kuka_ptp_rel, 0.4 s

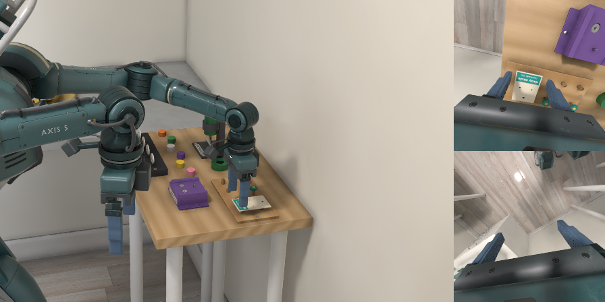R joints -21 124 36 104 123 -92 32, 394 -336 309, 0 0 -100, 0 100 0, 110. L joints 78 34 -82 67 81 -87 53, 575 246 53, -1 0 -100, -36 93 0, 70. Torso joints 356. Base. Camera 588 -1384 976, -2 90 -44, 100 5 4

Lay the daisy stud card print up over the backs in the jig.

R: PTP_REL {A1 0.00, A2 0.01, A3 0.01, A4 -0.06, A5 0.02, A6 -0.03, A7 -0.04}
L: PTP_REL {A1 0.51, A2 -0.09, A3 -1.42, A4 -0.21, A5 0.75, A6 0.94, A7 -0.16}
